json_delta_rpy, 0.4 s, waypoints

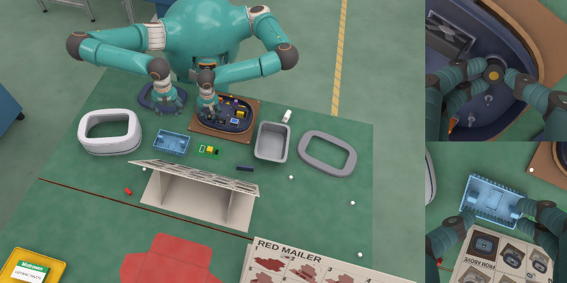R 427 -236 174, -1 0 -100, 8 100 0, 42, tips 0 -30 146, 12 29 147, -12 29 147. L 384 -66 38, -1 4 -100, -1 -100 -4, 14, tips 0 16 146, 12 -17 146, -12 -15 146. Base. Camera 1138 -245 1100, -50 13 -86, 25 97 0

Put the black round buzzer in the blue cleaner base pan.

{"right": {"position": {"x": 2.7, "y": -10.1, "z": -3.5}, "rotation": {"roll": 0.0, "pitch": 0.0, "yaw": -1.5}, "thumb": {"thumb_x": 0.0, "thumb_y": -0.3, "thumb_z": 0.1}, "index": {"index_x": 0.0, "index_y": -0.2, "index_z": 0.0}, "middle": {"middle_x": 0.0, "middle_y": 0.1, "middle_z": -0.1}}, "left": {"position": {"x": 0.1, "y": 0.0, "z": -2.4}, "grip": 0.00, "thumb": {"thumb_x": 0.0, "thumb_y": -6.0, "thumb_z": -2.0}, "index": {"index_x": 0.0, "index_y": 5.0, "index_z": -1.1}, "middle": {"middle_x": 0.0, "middle_y": 4.0, "middle_z": -1.1}}, "base": {"forward": 0.0, "left": -0.1, "turn_left": 0.0}}
